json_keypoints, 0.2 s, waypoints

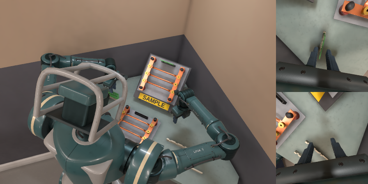R 470 -223 122, 1 0 -100, 86 -50 0, 50. L 487 217 100, 1 0 -100, -100 0 -1, 24. Base. Camera -228 -315 1178, 56 28 -78, 47 -88 2
{"right": {"points": [468.7, -223.3, 241.9, 439.3, -205.2, 121.8, 499.8, -240.4, 122.0]}, "left": {"points": [486.1, 216.3, 219.5, 464.9, 216.6, 99.4, 508.8, 216.4, 99.7]}, "base": [0.0, 0.0, 0.000]}

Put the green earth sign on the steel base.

{"right": {"points": [469.2, -223.8, 242.1, 439.5, -205.6, 122.1, 499.9, -240.9, 122.2]}, "left": {"points": [484.9, 215.9, 188.5, 464.0, 216.3, 68.3, 507.9, 215.9, 68.7]}, "base": [0.4, -0.1, 0.000]}
